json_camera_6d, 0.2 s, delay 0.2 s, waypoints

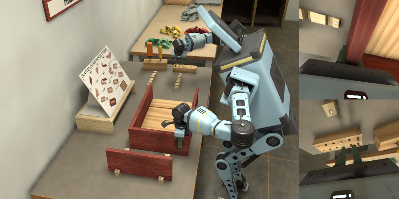R 234 -291 2306, 14 48 87, -98 -9 20, 20. L 159 233 1543, 3 84 55, 23 -54 81, 19. Base. Camera 1117, -3 -84 -55
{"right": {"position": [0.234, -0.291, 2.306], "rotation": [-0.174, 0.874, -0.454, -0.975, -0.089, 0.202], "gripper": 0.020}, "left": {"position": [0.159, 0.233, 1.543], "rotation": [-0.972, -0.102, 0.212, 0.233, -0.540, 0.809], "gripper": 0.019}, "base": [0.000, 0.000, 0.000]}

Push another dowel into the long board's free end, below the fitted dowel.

{"right": {"position": [0.233, -0.294, 2.322], "rotation": [-0.174, 0.886, -0.429, -0.975, -0.093, 0.202], "gripper": 0.020}, "left": {"position": [0.159, 0.233, 1.542], "rotation": [-0.975, -0.101, 0.199, 0.222, -0.540, 0.812], "gripper": 0.000}, "base": [0.000, 0.000, 0.000]}
